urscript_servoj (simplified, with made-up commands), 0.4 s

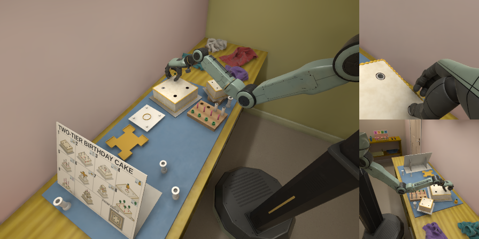R joints -24 35 78 14 -63 -17, 742 369 120, 19 16 -97, 74 63 24, 27, tips 20 34 149, 31 80 150, 8 80 150, -14 48 80. Torso joints 618. Base. Camera -168 654 790, 62 -23 -75, -35 -94 -1
servoj([-0.4203, 0.6023, 1.3552, 0.2424, -1.0976, -0.2918])
rq_move(195)
set_thumb([0.020, 0.034, 0.149])
set_index([0.031, 0.080, 0.150])
set_middle([0.008, 0.080, 0.150])
set_ring([-0.014, 0.048, 0.080])
set_torso([0.618])
set_base([0.000, 0.000, 0.0000])

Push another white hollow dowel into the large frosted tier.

servoj([-0.4206, 0.6026, 1.3595, 0.2409, -1.1029, -0.2901])
rq_move(184)
set_thumb([0.019, 0.029, 0.149])
set_middle([0.008, 0.081, 0.150])
set_base([0.000, 0.000, 0.0003])
